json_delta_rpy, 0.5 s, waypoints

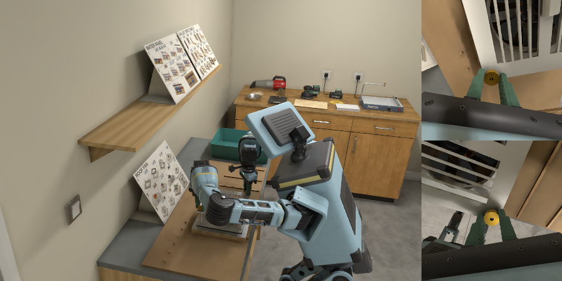R 342 -25 151, -1 1 -100, 62 -78 -1, 25. L 509 184 150, 1 1 -100, -95 32 0, 27. Base. Camera -15 1490 1141, 31 -85 -42, -94 -35 2

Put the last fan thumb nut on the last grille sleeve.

{"right": {"position": {"x": 0.5, "y": -0.5, "z": 0.1}, "rotation": {"roll": -0.7, "pitch": 0.0, "yaw": -59.1}, "grip": 0.00}, "left": {"position": {"x": 0.6, "y": -1.3, "z": 0.1}, "rotation": {"roll": -0.3, "pitch": 0.9, "yaw": -63.0}, "grip": 0.00}, "base": {"forward": -0.1, "left": 0.1, "turn_left": 0.0}}
